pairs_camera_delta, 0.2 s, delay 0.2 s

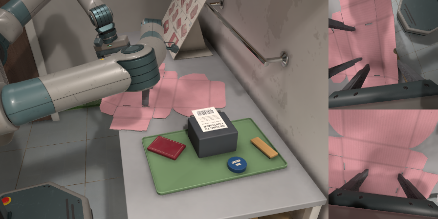R -64 -61 1249, -9 81 58, -11 57 -82, 110. L -164 -131 1321, 25 81 54, -96 15 23, 102. Base. Camera 1412, -4 -82 -57

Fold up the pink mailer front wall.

R: position x=-1 y=+10 z=+7 rotation rx=+0.3 ry=-0.7 rz=+0.2 grip=+1 | L: position x=+34 y=-34 z=-17 rotation rx=-0.8 ry=+1.6 rz=-2.4 grip=-12 | base forward=+0 left=+0 turn_left=+0.0
